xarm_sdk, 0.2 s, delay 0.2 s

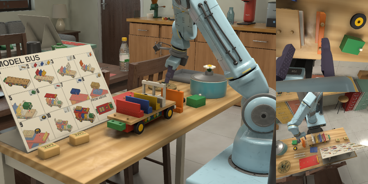R 492 -183 144, 28 0 -96, 31 -95 9, 52. Camera -273 1010 485, 59 -76 -28, -79 -62 0
arm.set_servo_cartesian([492.3, -182.7, 144.4, 174.6, -15.5, 19.4])
arm.set_gripper_position(613)

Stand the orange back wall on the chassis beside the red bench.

arm.set_servo_cartesian([495.3, -208.4, 122.6, 179.3, -19.7, 0.9])
